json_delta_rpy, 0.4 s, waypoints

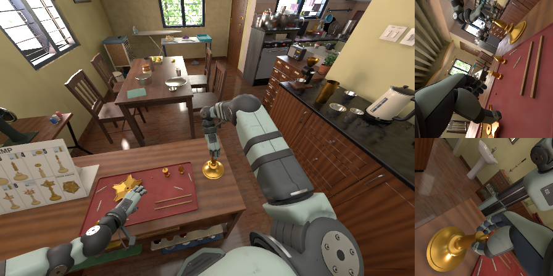R 483 -264 999, 1 1 -100, -98 22 -1, 21, tips 12 21 104, 20 54 105, 5 56 106, -8 34 51. L 447 111 951, 40 -10 -91, -63 69 -36, 52, tips 13 -7 105, 18 -72 105, 3 -72 105, -10 -72 102. Base. Head -27 46. Camera 127 -38 1547, 62 -32 -72, -46 -89 0

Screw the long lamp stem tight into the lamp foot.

{"right": {"position": {"x": -0.2, "y": 0.1, "z": -0.6}, "rotation": {"roll": 0.4, "pitch": 0.2, "yaw": -49.6}, "grip": 0.07, "thumb": {"thumb_x": 3.7, "thumb_y": 17.1, "thumb_z": -5.0}, "index": {"index_x": -1.4, "index_y": -7.7, "index_z": -2.3}, "middle": {"middle_x": -0.2, "middle_y": -9.1, "middle_z": -3.2}, "ring": {"ring_x": 0.0, "ring_y": 0.0, "ring_z": -1.7}}, "left": {"position": {"x": 0.0, "y": 0.4, "z": -0.1}, "thumb": {"thumb_x": 0.1, "thumb_y": 0.2, "thumb_z": 0.0}, "index": {"index_x": 0.0, "index_y": -0.2, "index_z": 0.0}, "middle": {"middle_x": -0.1, "middle_y": -0.4, "middle_z": -0.1}, "ring": {"ring_x": -0.1, "ring_y": -0.4, "ring_z": 0.0}}, "base": {"forward": -0.1, "left": 0.1, "turn_left": 0.0}}
